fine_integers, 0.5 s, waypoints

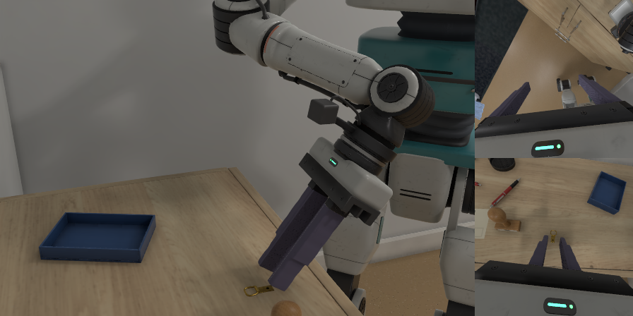R 574 -99 826, 38 -43 -82, -75 -66 0, 31. L 394 216 1050, 0 0 -100, 0 -100 0, 128. Camera 1092 102 1206, -83 -41 -38, -44 90 0
57363,-9949,82645,25294,-11449,7961,3050,39375,21567,104984,-31415,-1,-2,12800

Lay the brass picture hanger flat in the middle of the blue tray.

58743,-11306,81308,25296,-11443,7971,3050,39370,21577,104980,-31416,-2,0,12800
